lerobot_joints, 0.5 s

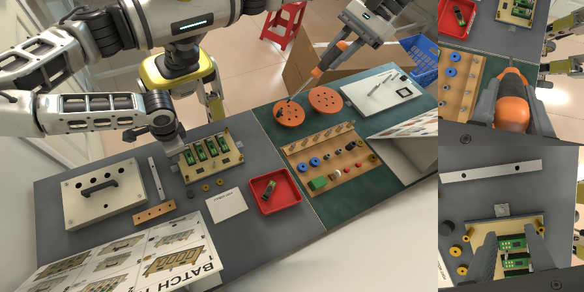R joints 108 51 -115 135 -89 74 -10, 307 -172 882, 0 1 -100, -100 -2 0, 34. L joints 96 75 -66 108 127 -100 -51, 350 271 1086, -4 -49 -87, -100 8 0, 29. Torso joints 359. Base. Camera 607 -212 1451, -40 26 -88, 48 88 5
{"right_j1.pos": 108.1, "right_j2.pos": 51.5, "right_j3.pos": -114.9, "right_j4.pos": 134.5, "right_j5.pos": -89.1, "right_j6.pos": 74.4, "right_j7.pos": -10.4, "right_grip.pos": 31, "left_j1.pos": 95.8, "left_j2.pos": 75.4, "left_j3.pos": -66.0, "left_j4.pos": 107.8, "left_j5.pos": 127.1, "left_j6.pos": -100.2, "left_j7.pos": -50.6, "left_grip.pos": 26, "t1.pos": 358.9, "forward.pos": 0.0, "left.pos": 0.0, "turn_left.pos": 0.0}

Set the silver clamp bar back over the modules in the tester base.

{"right_j1.pos": 109.9, "right_j2.pos": 64.5, "right_j3.pos": -117.0, "right_j4.pos": 135.5, "right_j5.pos": -90.5, "right_j6.pos": 77.8, "right_j7.pos": -86.9, "right_grip.pos": 31, "left_j1.pos": 96.0, "left_j2.pos": 75.3, "left_j3.pos": -65.9, "left_j4.pos": 107.6, "left_j5.pos": 127.2, "left_j6.pos": -100.4, "left_j7.pos": -50.5, "left_grip.pos": 1, "t1.pos": 357.6, "forward.pos": 0.0, "left.pos": 0.0, "turn_left.pos": 0.0}
